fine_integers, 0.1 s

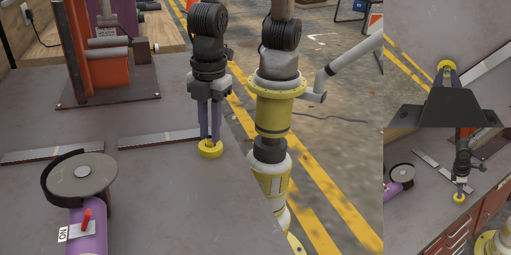R 390 10 904, 0 0 -100, 0 -100 0, 18. Camera 873 325 1280, -68 -51 -53, -58 82 -4
38991,1028,90386,-31415,0,18,1762

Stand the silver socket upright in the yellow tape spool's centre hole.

38992,1028,89794,-31416,7,0,43
